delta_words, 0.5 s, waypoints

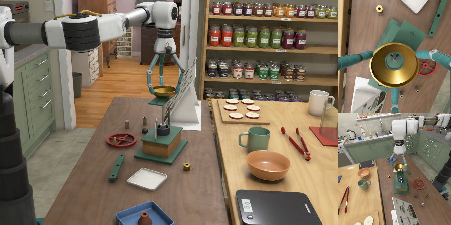R -9 428 1335, 0 100 -1, -94 0 33, 93, tips 0 -53 199, 46 27 200, -45 27 199. Base. Camera 700, 1 37 93, 100 -3 0

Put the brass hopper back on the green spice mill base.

R left 2 down 66 away 6 ccw 1 close 15t500528496i466474492m534479493 B500500500
